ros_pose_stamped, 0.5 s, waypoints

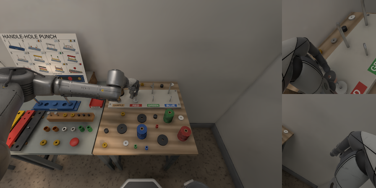R 435 -517 452, 0 0 -100, 100 0 0, 71, tips 9 -10 133, 17 108 136, 6 47 80, -11 44 72. L 634 33 87, -5 -11 -99, -91 42 0, 12, tips 17 -31 122, 18 -70 123, 7 -49 68, -11 -47 60. Base. Head 0 48. Camera 134 -2 649, 67 0 -74, 0 -100 0
right_pose: {position: {x: 0.4351, y: -0.5171, z: 0.4522}, orientation: {x: -0.707, y: -0.707, z: 0.000, w: 0.002}}
right_gripper: {position: 0.0714}
right_thumb: {thumb_x: 0.0087, thumb_y: -0.0101, thumb_z: 0.1330}
right_index: {index_x: 0.0168, index_y: 0.1076, index_z: 0.1357}
right_middle: {middle_x: 0.0063, middle_y: 0.0474, middle_z: 0.0802}
right_ring: {ring_x: -0.0110, ring_y: 0.0435, ring_z: 0.0716}
left_pose: {position: {x: 0.6345, y: 0.0333, z: 0.0873}, orientation: {x: 0.536, y: -0.842, z: 0.033, w: 0.049}}
left_gripper: {position: 0.0118}
left_thumb: {thumb_x: 0.0165, thumb_y: -0.0313, thumb_z: 0.1223}
left_index: {index_x: 0.0183, index_y: -0.0699, index_z: 0.1235}
left_middle: {middle_x: 0.0069, middle_y: -0.0488, middle_z: 0.0676}
left_ring: {ring_x: -0.0109, ring_y: -0.0470, ring_z: 0.0603}
base: {forward: 0.0000, left: 0.0000, turn_left: 0.000}
head: {pan: -0.002, tilt: 0.837}

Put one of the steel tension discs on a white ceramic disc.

right_pose: {position: {x: 0.4346, y: -0.5169, z: 0.4522}, orientation: {x: -0.707, y: -0.707, z: 0.001, w: 0.001}}
right_gripper: {position: 0.0715}
right_thumb: {thumb_x: 0.0088, thumb_y: -0.0099, thumb_z: 0.1331}
right_index: {index_x: 0.0171, index_y: 0.1122, index_z: 0.1344}
right_middle: {middle_x: 0.0066, middle_y: 0.0468, middle_z: 0.0809}
right_ring: {ring_x: -0.0110, ring_y: 0.0435, ring_z: 0.0715}
left_pose: {position: {x: 0.6341, y: 0.0331, z: 0.0789}, orientation: {x: 0.536, y: -0.842, z: 0.031, w: 0.050}}
left_gripper: {position: 0.0000}
left_thumb: {thumb_x: 0.0165, thumb_y: -0.0370, thumb_z: 0.1202}
left_index: {index_x: 0.0192, index_y: -0.0640, index_z: 0.1215}
left_ring: {ring_x: -0.0109, ring_y: -0.0471, ring_z: 0.0603}
